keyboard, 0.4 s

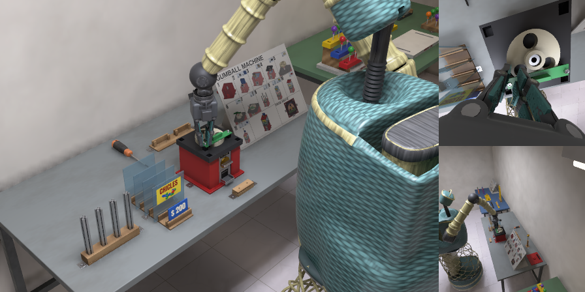R -53 1007 1570, -1 100 2, 97 0 24, 16. Base. Camera 1191, 0 55 83, 100 0 0

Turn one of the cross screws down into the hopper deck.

> a6 r2 s3 q27
